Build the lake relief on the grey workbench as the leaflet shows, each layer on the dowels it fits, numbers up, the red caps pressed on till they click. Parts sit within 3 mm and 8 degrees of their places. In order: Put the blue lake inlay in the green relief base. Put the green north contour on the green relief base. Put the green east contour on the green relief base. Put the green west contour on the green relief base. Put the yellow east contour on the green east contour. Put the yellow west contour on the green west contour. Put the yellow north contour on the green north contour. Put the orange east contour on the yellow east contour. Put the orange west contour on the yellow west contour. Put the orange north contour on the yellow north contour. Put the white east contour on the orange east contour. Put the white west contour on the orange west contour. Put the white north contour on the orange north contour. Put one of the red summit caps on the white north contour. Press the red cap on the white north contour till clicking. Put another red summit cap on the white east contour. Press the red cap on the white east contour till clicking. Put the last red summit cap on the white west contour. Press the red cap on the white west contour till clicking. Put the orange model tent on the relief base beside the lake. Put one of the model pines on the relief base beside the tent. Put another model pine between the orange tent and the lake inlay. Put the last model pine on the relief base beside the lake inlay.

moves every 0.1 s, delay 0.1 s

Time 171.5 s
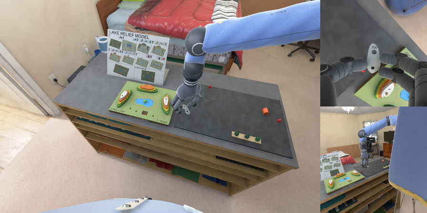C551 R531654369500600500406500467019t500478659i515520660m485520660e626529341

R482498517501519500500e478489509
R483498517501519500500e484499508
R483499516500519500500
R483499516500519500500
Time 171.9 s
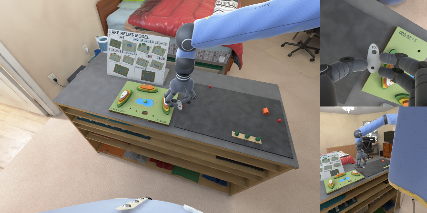C551 R525654376501600500400501491019t500478659i515520660m485520660e617525345

R482499516501520500500
R482499516501520500500
R482499516500519500500
R482499516500519500500e481496507
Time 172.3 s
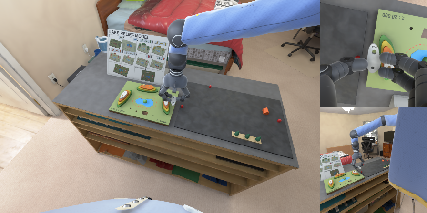C551 R517654384501600500403500524019t500478659i515520660m485520660e610528348

R482499516501519500500e475487507
R482498517501519500500e480493506
R483498516501519500500e482505507
R483499517501520500500e484510507
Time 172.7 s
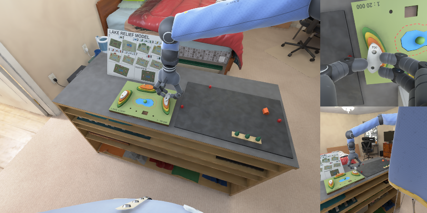C551 R510654391501600500413501550019t500478659i515520660m485520660e601526352

R483499517501520500500
R482499516500519500500
R482499516500519500500e476497506
R482499516501519500500e475492505
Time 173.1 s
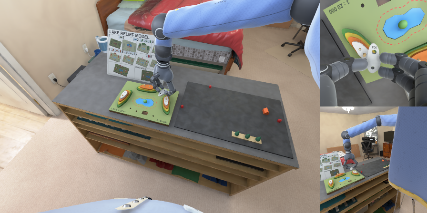C551 R503654398500600500431501573019t500478659i515520660m485520660e593529355

R482498516501519500500e478500505
R483500516501519500500e481511506
R483500517501520500500e481513506
R482500517501520501500e480513506
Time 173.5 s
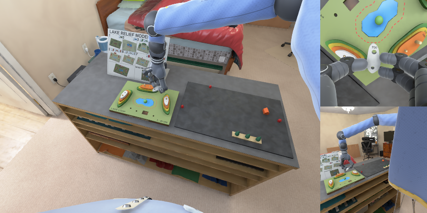C551 R497654406501600500455500589019t500478659i515520660m485520660e584528357

R482500516500519501500e480512505
R483500516500519500500
R482501516501519500500
R482502516501519500500
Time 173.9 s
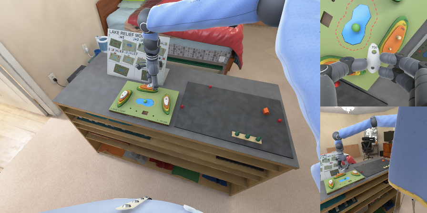C552 R490654413500600499482501598019t500478659i515520660m485520660e576533359

R483503516501519500500
R484505515501519499500
R488508510501515499500
R492510506501509500500
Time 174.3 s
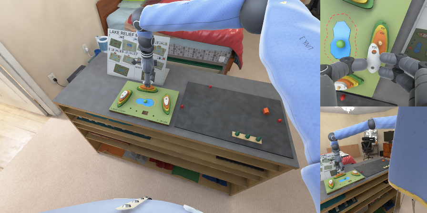C552 R483656420500600500510500599019t500478659i515520660m485520660e567539360

R497507502501504500500
hold
hold
R499498499
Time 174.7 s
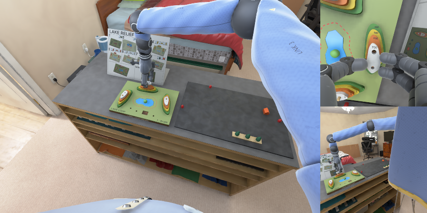C552 R481659422501600500519500598019t500478659i515520660m485520660e564542361

hold
R499500499499501501500
R500502500498502501500
R501504500498502501500
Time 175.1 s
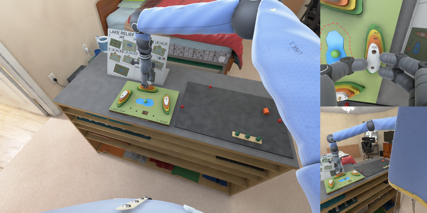C552 R482660422500600499520501598019t500478659i515520660m485520660e565542361

R500505500
R499505499499501500500e495503501
R499505499
R499505499
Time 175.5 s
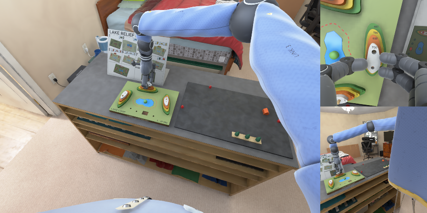C552 R482663422499600497522503598019t500478659i515520660m485520660e564546361

R499507499t500506497i500496499m500496499
R499505500
R499504499
R499503499
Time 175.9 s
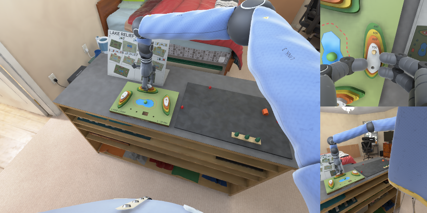C552 R482667422499600497522503598019t500478659i515520660m485520661e563547361

hold
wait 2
Rt500503498i500498499m500498499
Rt500499500i500499500m500499500
Rt500498500i500502500m500502500
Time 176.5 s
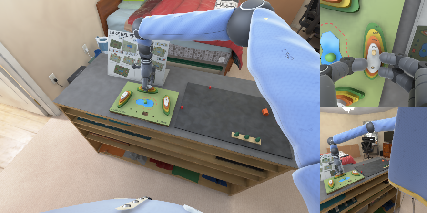C552 R482667422499600497522503598019t500478659i515520661m485520661e563548361

Rt500497500i500503500m500503500
Rt500498500i500504500m500504500
Rm500502500
hold
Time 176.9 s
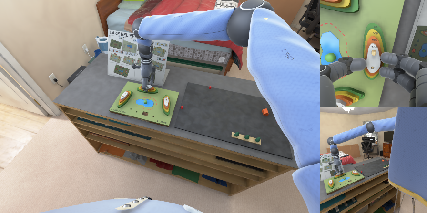C552 R482667422499600497522503598025t500475659i515523661m485523661e563548361

Ri500500499
R501495499m500500499
R505486499t500501500
R517481500501499500500
R534482502501498500500
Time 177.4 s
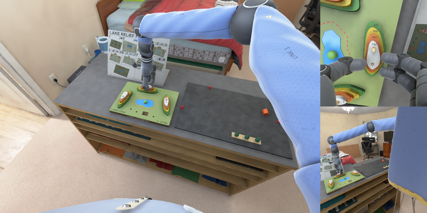C552 R483664422499600498522503598025t500476659i515523660m485523660e565546361

R547487502500498500500e537490495
R553492503500498500500e539491494
R553495503500498500500e539494493
R553497504500498499500e538496492
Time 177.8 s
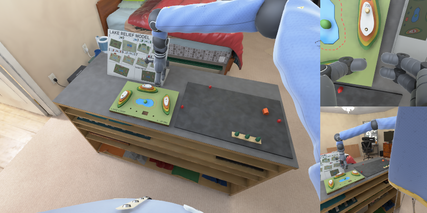C552 R503659424499600499519501598024t500476658i515523660m485523660e580541359

R553500502500498499500e536498491
R553498503500498500500
R553498503500497500500
R553498504
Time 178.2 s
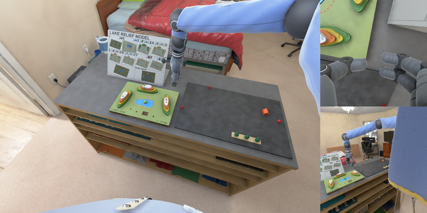C552 R526659425499600499515501599024t500476658i515523660m485523660e598539354

R553498503500498499500e529497489
R553499503500498499500e528494488
R552499503501497500500
R552500503
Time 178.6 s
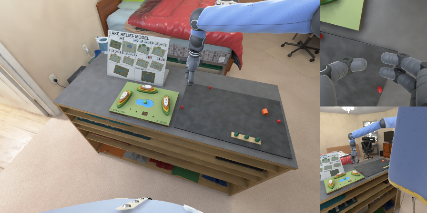C552 R549659427500600499512501599024t500476658i515523660m485523660e612537349

R553500503500498499500
R553503503500498499500e521500489
R549509503501498499500
R545515503501498500500
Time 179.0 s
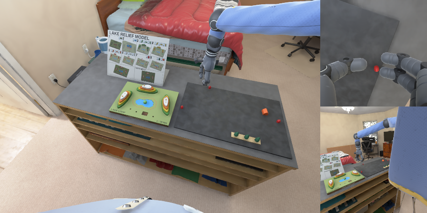C552 R571661428500600499509501600024t500476658i515523660m485523660e624536343

R533518502500498500500
R517518501
R503512500
R498504499501500499500
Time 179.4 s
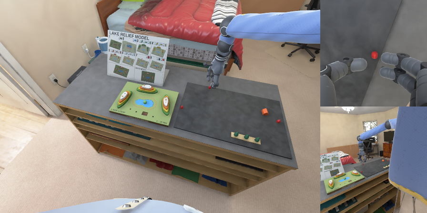C551 R583669429499600499506501600024t500476658i515523660m485523660e629541340

hold
hold
hold
hold
R499505498t500504500i500496500m500496500
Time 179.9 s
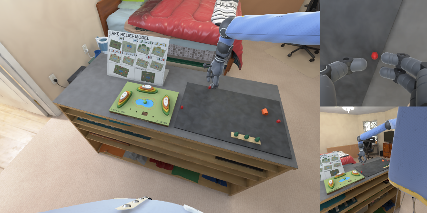C551 R583670429500600500506500600024t500476658i515523660m485523660e630541340

R499511497i500495500m500495500
R499517497t500501500i500499500m500499500
R499519498t500505497i500496498m500496498
R499516498t500500499i500499500m500499500
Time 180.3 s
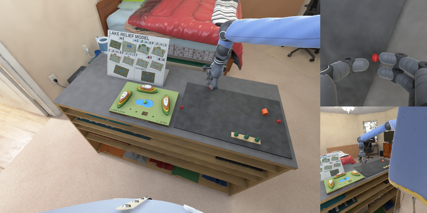C551 R583674428500600500506500600018t500479658i515519660m485519660e630544340

R499509499t500504498i500495499m500495499
R498503499t500499502i500500501m500500501
R498500499t500502500i500498500m500498500
Rt500499502i500502501m500502501
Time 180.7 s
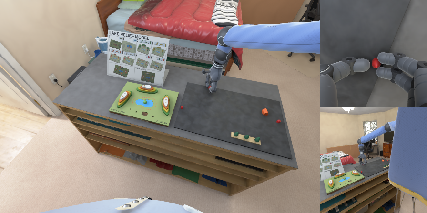C552 R583679428500600500506500600012t500482657i515516659m485516659e629548340

Rt500499501
Rt500503501i500498501m500497501
Rt500501500i500499500m500499500
Rt500503499i500497499m500498499
R499498499t500502499i500497499m500498499
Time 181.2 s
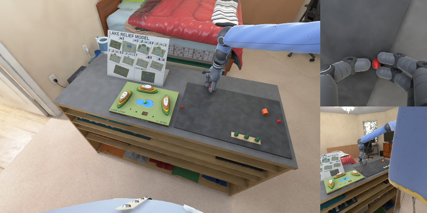C551 R583680428500600500506500600010t500483658i515516660m485516660e629548340

Rt500502499
Rt500500501i500499501m500499501
Rt500501500i500500501m500499500
Ri500499500
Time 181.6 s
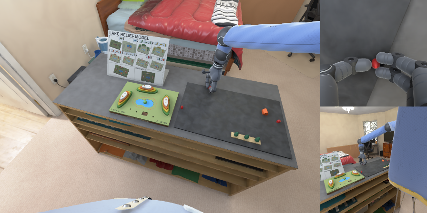C551 R583679428500600500506500600007t500485658i515514659m485514659e629548340

Rt500502499i500498499m500498499
hold
Rm500499500
hold
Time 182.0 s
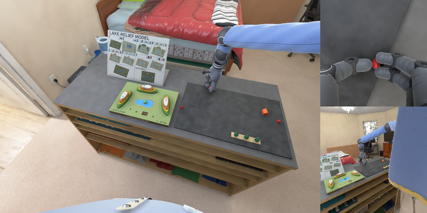C551 R583679428500600500506500600005t500485658i515513660m485513659e629548340

hold
Rm500499500
hold
Rt500502500
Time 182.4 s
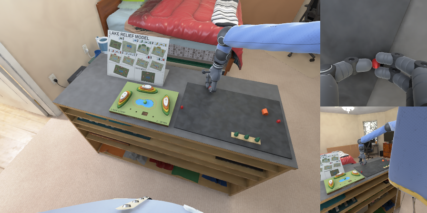C551 R583679428500600500506500600005t500486658i515513660m485513660e629548340

hold
Ri500498500
Rm500498499
hold
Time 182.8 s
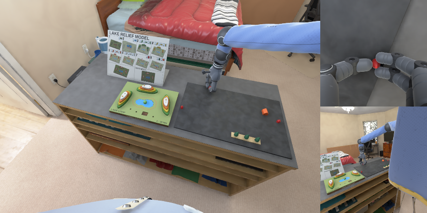C551 R583679428500600500506500600004t500486658i515513660m485513660e629548340

R499497499t500502499i500498499
R499491499
R497483499500498500500
R492470499500494500500
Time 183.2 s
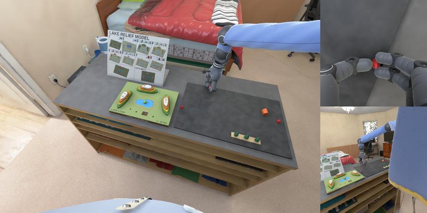C552 R583677428500600500506500600004t500486658i515513660m485513660e629547340

R485460498500489500500
R472459497500486500500
R459466496499485500500
R450476496499485499500e471485514
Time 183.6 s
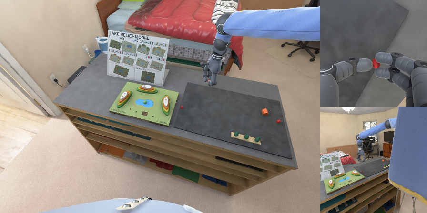C551 R574663428500600501490499599004t500486658i515512660m485513660e629539340

R446485497500485499500e466487516
R444492496500485500500
R444495496499485500500
R445498495499484500500
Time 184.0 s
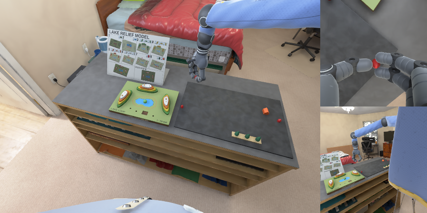C552 R553656427500600500468500595004t500486658i515512660m485513660e617531345

R444499496500484500500e463500515
R444499496500485501500e462499514
R444498496500485501500e459500514
R444498496500485500500e458502513
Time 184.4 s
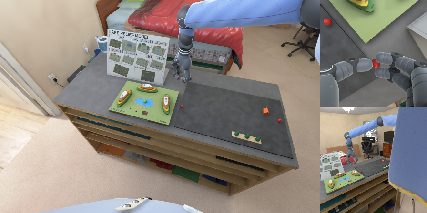C552 R529656425500600499447500585004t500486658i515512660m485513660e602530352

R444499495501485500500e457501512
R444499495501485500500
R445499496500485500500
R444501496500485501500
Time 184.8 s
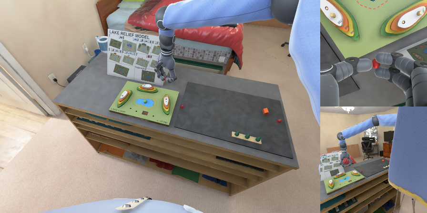C552 R506656424500600500430500571004t500486658i515512660m485513660e584530357

R444502496501485501500e451503507
R447504496501485500500
R452506495501486500500
R468510496500491500500
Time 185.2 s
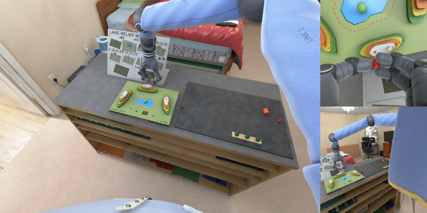C552 R484657423500600500416500554004t500486658i515512660m485513659e565530359

R484511498500495500500
R495507499
R499502499
hold
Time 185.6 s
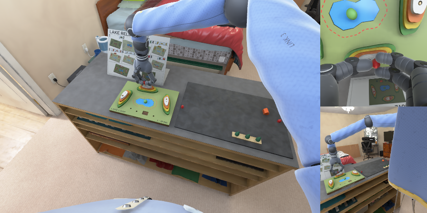C552 R477661423501600500412501548004t500486658i515512660m485513659e556533360

hold
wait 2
R500499499
hold
R500499499
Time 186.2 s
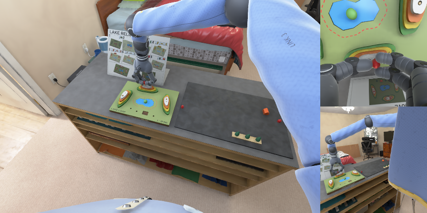C552 R478661423500600500412500548004t500486658i515512660m485513659e557533360

hold
hold
R499501500
R498504500500500501500
R498504500
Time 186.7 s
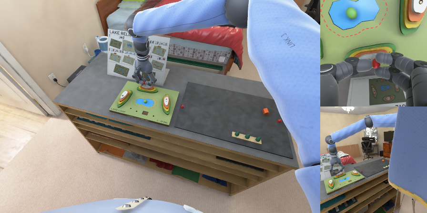C552 R477662423500600500412500548004t500486658i515512660m485513659e557534360

R500503500
R500502499
R500502498
R499502499
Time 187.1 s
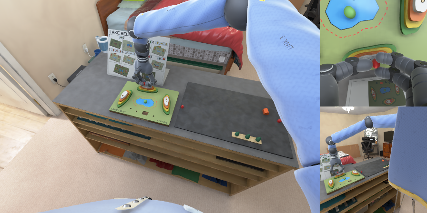C552 R477664423499600500412499548004t500486658i515512660m485513659e557535360

R499503499
hold
hold
hold
Rm500499500
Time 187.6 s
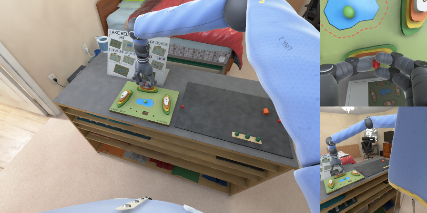C552 R477665423499600500412499548003t500486658i515512660m485513659e557536361

Rt500501500i500499500
Rt500499500i500501500m500501500
Rt500498500i500502500m500502500
Rt500496500i500504500m500504500
Rt500495500i500505500m500505500
Rt500494500i500507500m500507500
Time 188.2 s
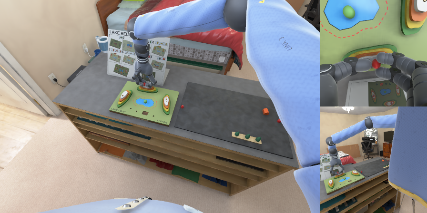C552 R477665423499600500412499548009t500484658i515515660m485515659e557536361

Rm500504500
Rm500502501
hold
R500498499t500499501
R500493499
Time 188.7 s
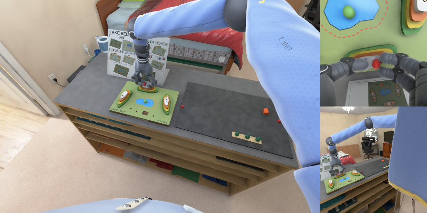C552 R477665423499600500412499548019t500479658i515521660m485520660e557536360

R499487500
R497484500e495492499
R494485502e491493499
R488490505e484497499
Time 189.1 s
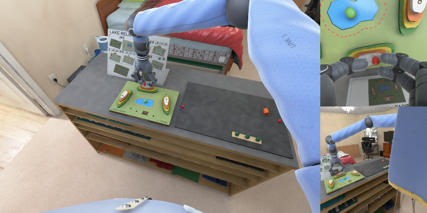C552 R477661423499600500412499548020t500478659i515521660m485520660e557533360

R484496508
R488502505
R494505502
R499507500
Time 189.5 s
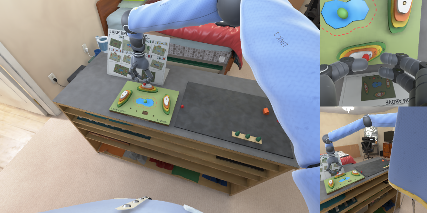C552 R472659426499600499412500548020t500478659i515521660m485520660e551533360

R500507498
R500509498
R499510499
hold
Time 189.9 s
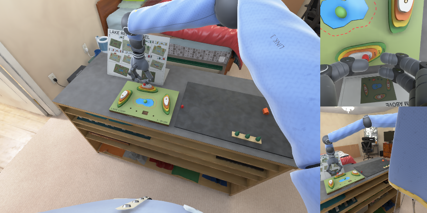C551 R472660426500600500412500548019t500479656i515521660m485520660e550534361

Rt500498505
Rt500497506
R498508499
Rt500496507
